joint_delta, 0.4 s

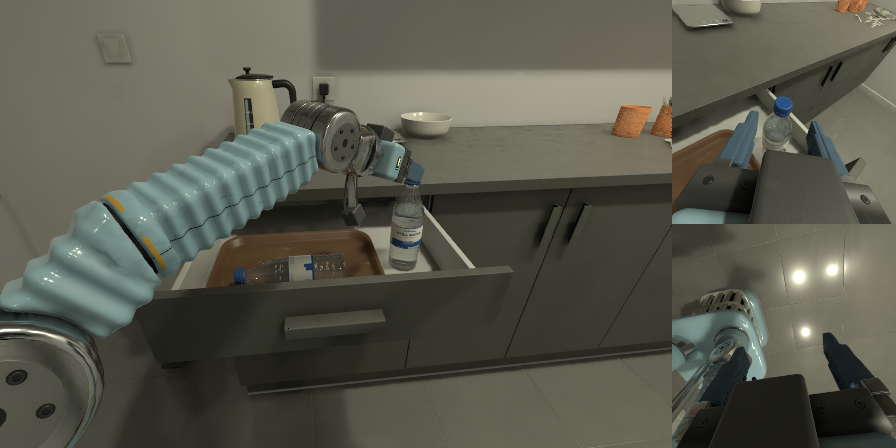R joints 74 -23 27 74 -3 111 -50, 230 -434 201, 0 0 -100, 0 -100 0, 94. L joints -39 27 10 67 -22 36 4, 560 -177 244, 64 -64 -42, -71 -70 0, 62. Torso joints 251. Camera 62 -11 422, 87 -10 -49, -11 -99 0

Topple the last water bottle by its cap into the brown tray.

L498611499390496491487496
